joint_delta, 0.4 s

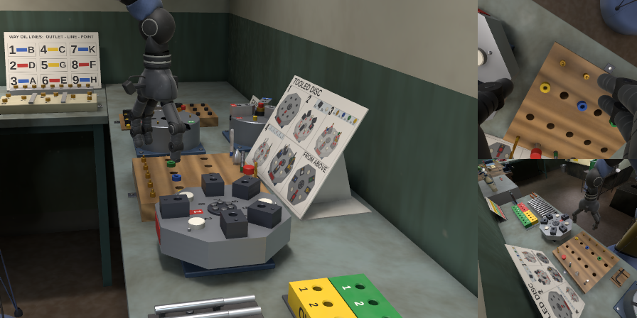R joints 17 130 -16 131 -67 31 34, 415 -581 976, -1 1 -100, -4 100 1, 109, tips 0 -68 177, 15 60 178, -15 66 178. Torso joints 496. Camera -166 -1609 1356, 59 74 -33, 79 -61 3

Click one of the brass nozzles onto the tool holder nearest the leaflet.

R451497567522524503506487t500506500i500492500m500491500
